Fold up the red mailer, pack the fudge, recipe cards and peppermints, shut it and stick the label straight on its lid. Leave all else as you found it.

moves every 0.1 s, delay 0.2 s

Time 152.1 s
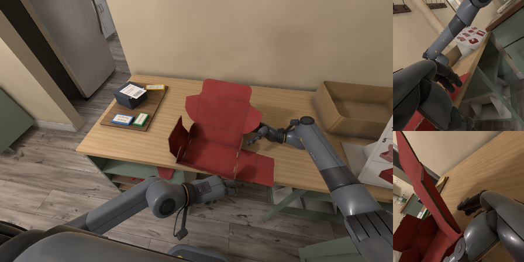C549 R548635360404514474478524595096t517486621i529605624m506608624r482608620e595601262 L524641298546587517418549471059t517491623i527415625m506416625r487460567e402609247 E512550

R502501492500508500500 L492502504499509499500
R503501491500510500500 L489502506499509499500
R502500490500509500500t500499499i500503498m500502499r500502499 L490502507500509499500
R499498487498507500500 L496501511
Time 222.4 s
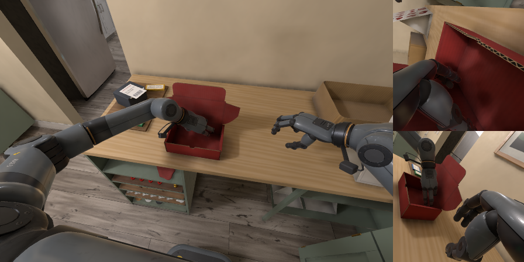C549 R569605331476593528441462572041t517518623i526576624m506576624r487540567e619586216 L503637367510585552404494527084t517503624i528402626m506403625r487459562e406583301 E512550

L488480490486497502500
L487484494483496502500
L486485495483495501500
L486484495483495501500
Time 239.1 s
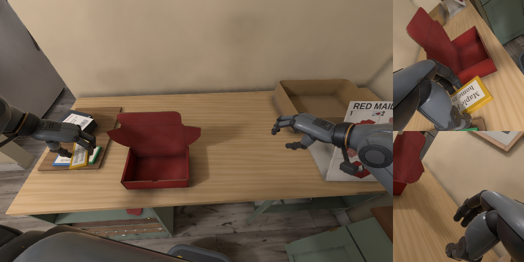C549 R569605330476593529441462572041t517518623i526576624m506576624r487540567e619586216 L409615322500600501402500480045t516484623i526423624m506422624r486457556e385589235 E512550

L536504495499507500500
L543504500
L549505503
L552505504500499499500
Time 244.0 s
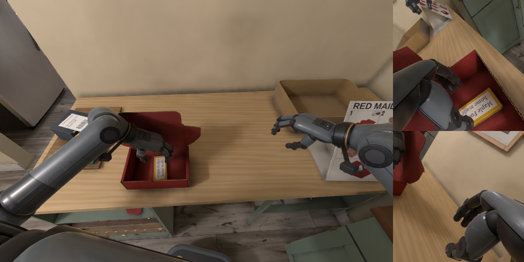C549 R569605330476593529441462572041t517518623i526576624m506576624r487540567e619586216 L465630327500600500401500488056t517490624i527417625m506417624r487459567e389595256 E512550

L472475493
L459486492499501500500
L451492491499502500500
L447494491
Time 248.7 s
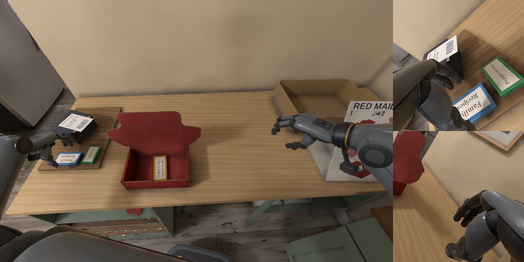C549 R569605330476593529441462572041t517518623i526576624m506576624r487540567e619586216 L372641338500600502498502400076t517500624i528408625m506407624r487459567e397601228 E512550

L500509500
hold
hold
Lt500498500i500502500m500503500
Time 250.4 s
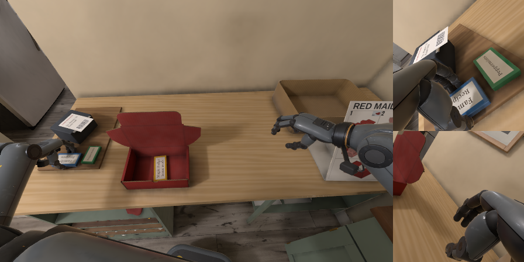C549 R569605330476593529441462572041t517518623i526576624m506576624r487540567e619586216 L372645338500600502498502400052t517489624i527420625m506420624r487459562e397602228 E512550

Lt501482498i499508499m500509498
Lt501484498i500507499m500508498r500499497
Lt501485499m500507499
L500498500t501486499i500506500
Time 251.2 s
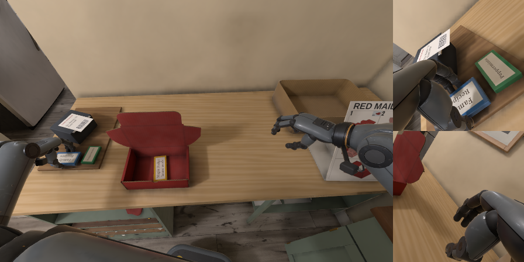C549 R569605330476593529441462572041t517518623i526576624m506576624r487540567e619586216 L372639338500600502498502400053t516489624i527420625m506420625r486458557e397601228 E512550

L500456500
L501456499500501500500
L504462498500504500500
L506471497499507500500
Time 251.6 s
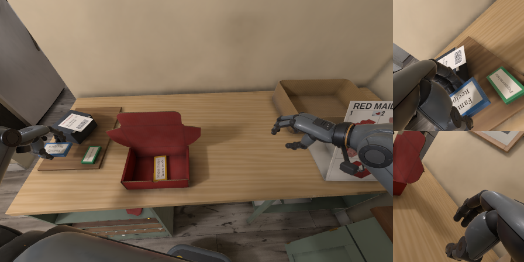C549 R569605330476593529441462572041t517518623i526576624m506576624r487540567e619586216 L372622337500600502498502400053t516489624i527420625m506420625r486457556e392596229 E512550

L510483495499511500500
L513492494500515500500
L515497493500517500500
L517500492499517500500
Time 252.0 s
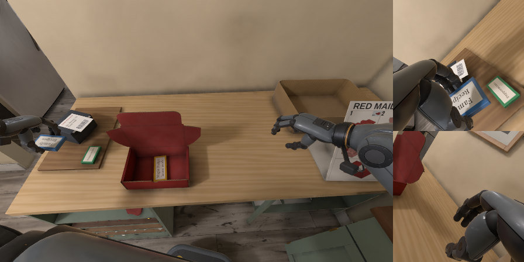C549 R569605330476593529441462572041t517518623i526576624m506576624r487540567e619586216 L377613335500600502481502402053t516489624i527420625m506420625r486457556e389593229 E512550

L517501491499518500500
L516501491499518500500
L516501492500518500500
L517501492500518499500
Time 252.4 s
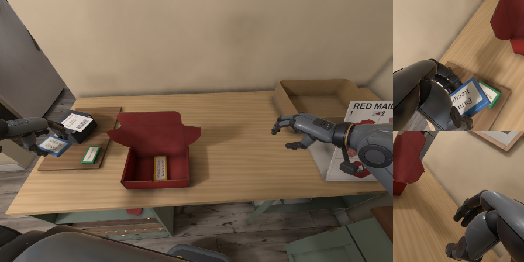C549 R569605330476593529441462572041t517518623i526576624m506576624r487540567e619586216 L384614331500600501455501411053t516489624i527420625m506420625r486457556e389592228 E512550

L517501492499518499500
L517501492499518500500
L517501492499518500500
L517501492499518500500
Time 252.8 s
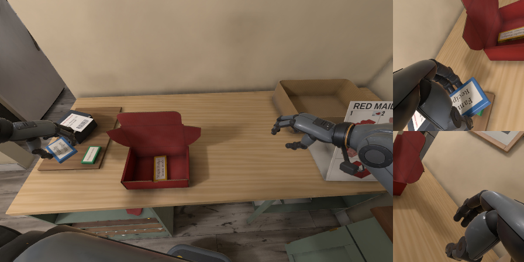C549 R569605330476593529441462572041t517518623i526576624m506576624r487540567e619586216 L393614327500600501430501429053t516489624i527420625m506420625r486457556e388591228 E512550

L517501492500518500500
L517501492500518500500
L517501492499518500500
L517501492499518500500
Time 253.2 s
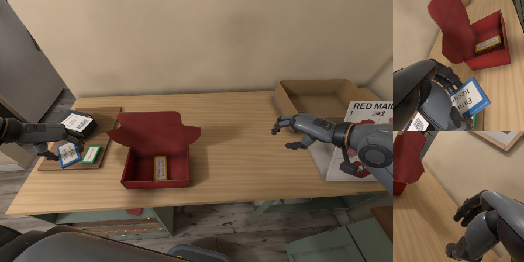C549 R569605330476593529441462572041t517518623i526576624m506576624r487540567e619586216 L399615324500600501414500448053t516489624i527420625m506420625r486457556e387590230 E512550

L517501492499518500500
L517501492499517500500
L520501493500516500500
L524501494500514500500
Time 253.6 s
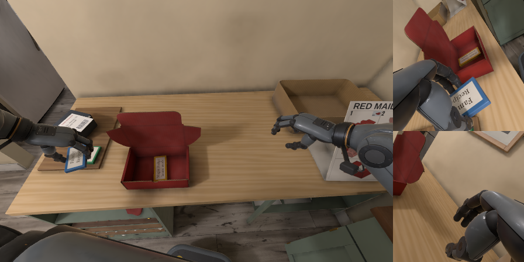C549 R569605330476593529441462572041t517518623i526576624m506576624r487540567e619586216 L408615320500600500403500477053t516489624i527420625m506420625r486457556e386589232 E512550

L530502496499511500500
L537502499500507500500
L544501502500503499500
L548501504
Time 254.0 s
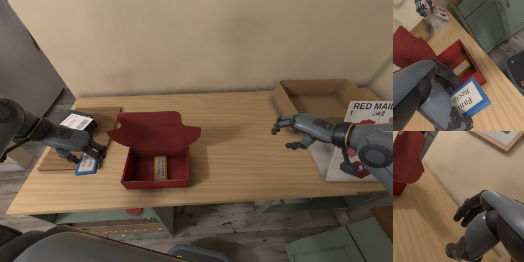C549 R569605330476593529441462572041t517518623i526576624m506576624r487540567e619586216 L422616318499600500400499491053t516489624i527420625m506420625r486457556e385589235 E512550

L551502505500499500500
L552502505501498500500
L553502505501498499500
L552502505
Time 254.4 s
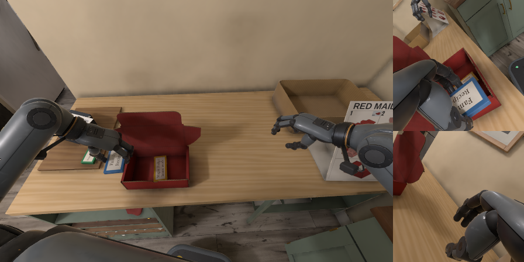C549 R569605330476593529441463572041t517518623i526576624m506576624r487540567e619586216 L445617320499600500400499490053t516489624i527420625m506420625r486457556e385591242 E512550

L546504506501498499500
L539509508
L524518511
L509523512
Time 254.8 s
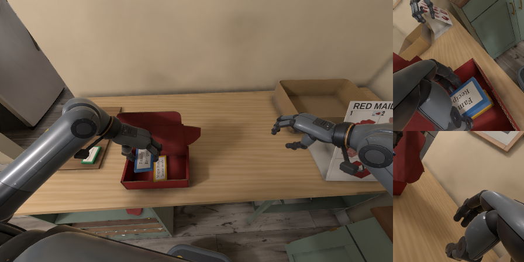C549 R569605330476593529441462572041t517518623i526576624m506576624r487540567e619586216 L464621323499600500401499489053t516489624i527420625m506420625r486457556e386592254 E512550

L502516508
hold
hold
Lt503482498
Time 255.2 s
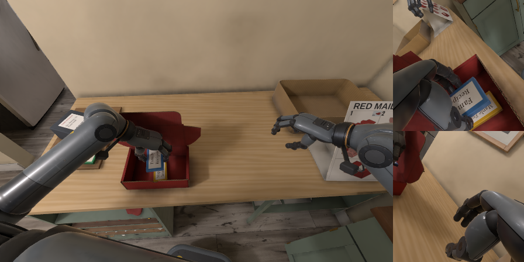C549 R569605330476593529441463572041t517518623i526576624m506576624r487540567e619586216 L465626326500600500401500488053t516489624i527420625m506420625r486457556e388594256 E512550

L500503500
L500517500
L499530500
L500533500
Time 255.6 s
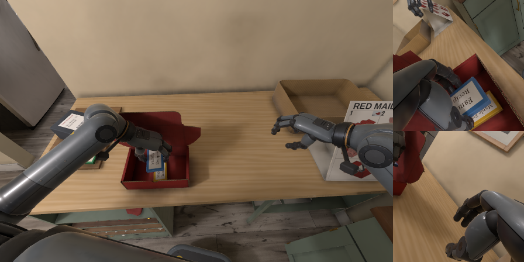C549 R569605330476593529441462572041t517518623i526576624m506576624r487540567e619586216 L465629326500600500401500488053t517489624i527420625m506420625r486457556e388594255 E512550

L500530500
L500522500t500481498m500509498
L500515500t500486499i500506500m500507499
L500508499t500495500i500502500m500502500
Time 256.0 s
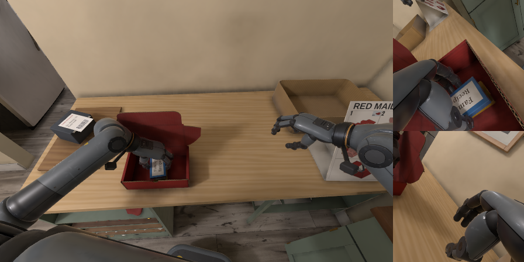C549 R569605330476593529441462572041t517518623i526576624m506576624r487540567e619586216 L465643326500600500401500488053t517489624i527420625m506420625r486457556e390597253 E512550

Lt501501500i500499500m500499500
Lt501501500
Lt501502500i500498500m500498500
Lt500502500i500497500m500498500
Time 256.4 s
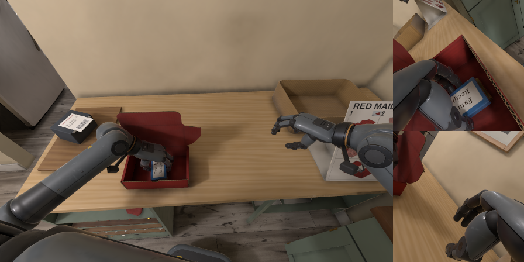C549 R569605330476593529441462572041t517518623i526576624m506576624r487540567e619586216 L465644326500600500401500488057t517492624i527418625m506419625r486457556e390597253 E512550

Lt500505500i501495500m500494500r500501502
Lt500503500r500501505
Lt500501500r500503506
Lr500502507
Lr500501505
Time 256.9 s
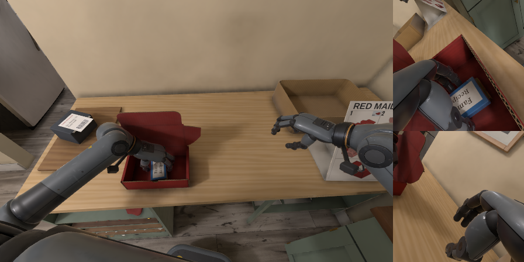C549 R569605330476593529441462572041t517518623i526576624m506576624r487540567e619586216 L465644326500600500401500488065t517495624i527413625m506413625r487459561e390597253 E512550

Lr500500504
hold
Lt499500500
hold
hold
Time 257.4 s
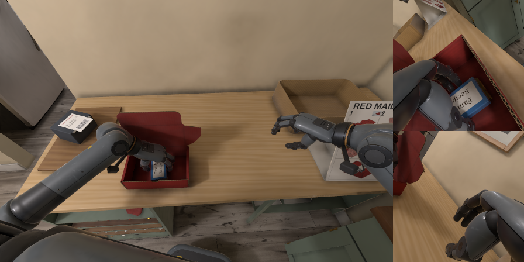C549 R569605330476593529441462572041t517518623i526576624m506576624r487540567e619586216 L465644326500600500401500488065t517494624i527413625m506413625r487460566e390597253 E512550

L500488501
L500474501
L500462499e496494506
L499456499e496494508
L494458499
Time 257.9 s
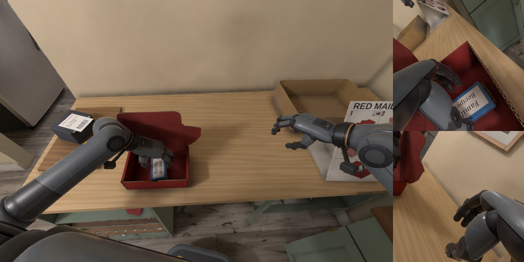C549 R569605330476593529441462572041t517518623i526576624m506576624r487540567e619586216 L465634326500600501401500488065t517494624i527413625m506413625r487460566e389595254 E512550

L486464498
L472476495499501500500
L459488493
L452495492499501500500
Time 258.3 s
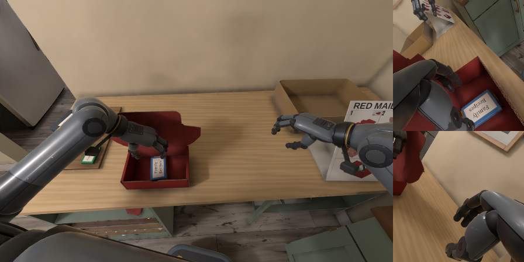C549 R569605330476593529441462572041t517518623i526576624m506576624r487540567e619586216 L456617324500600501401500489065t517494624i527413625m506413625r487460566e386591253 E512550

L449498492499502500500
L448499492
L448499492499501501500
L449500493499502501500
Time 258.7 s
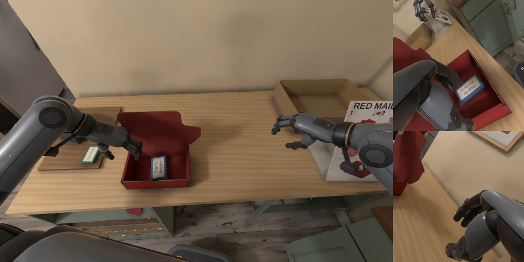C549 R569605330476593529441462572041t517518623i526576624m506576624r487540567e619586216 L437616321501600501400501491065t517494624i527413625m506413625r487460566e385589241 E512550

L451502496t500501500i500498500m500498500
L455505503499502500500
L460509510500503500500
L466513519500504501500
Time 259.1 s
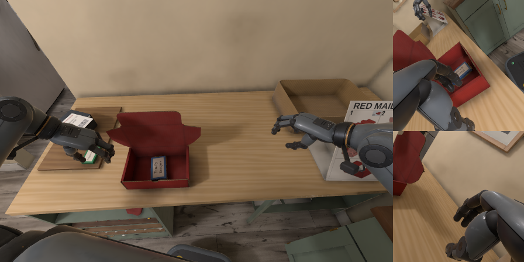C549 R569604330476593529441462572041t517518623i526576624m506576624r487540567e619586216 L415617321501600500400501494067t516495624i527412625m506411625r487460566e384588237 E512550

L471515525499504501500
L475517528499504500500
L477518530500504500500
L477518531501504500500
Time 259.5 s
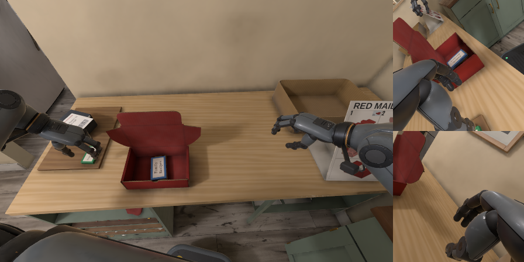C549 R569605330476593529441462572041t517518623i526576624m506576624r487540567e619586216 L402623331502600499400502500067t516495624i527411625m506411625r487460566e383586248 E512550

L478516529501504500500
L486510517
L496503505
hold
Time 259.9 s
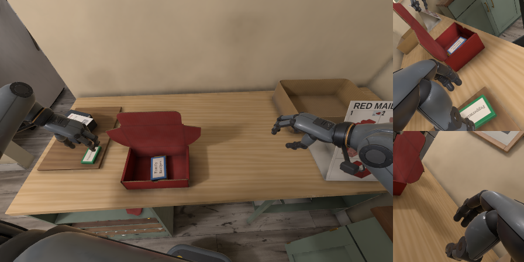C550 R569605330476593529441463572041t517518623i526576624m506576624r487540567e619586215 L394630342503600499400503505067t516495624i527411625m506411625r487460566e384585261 E512550

hold
L500500500
hold
L500508501
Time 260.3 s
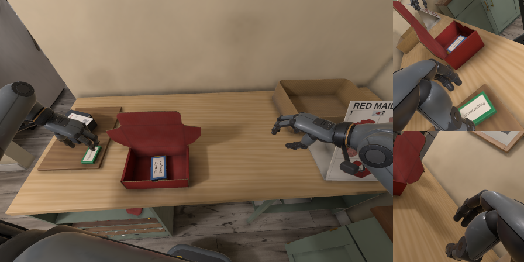C549 R569605330476593529441462572041t517518623i526576624m506576624r487540567e619586216 L394630342502600500400502505067t516495624i527411625m506411625r487460566e384585261 E512550

L501521501
L501528501500500501500
L501527501
L500522500
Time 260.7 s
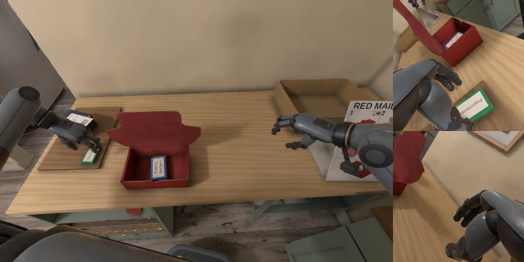C549 R569605330476593529441462572041t517518623i526576624m506576624r487540567e619586216 L394639343501600500400501505067t516495624i527411625m506411625r487460566e385588262 E512550

L500517500
L500512500
L500505500
hold
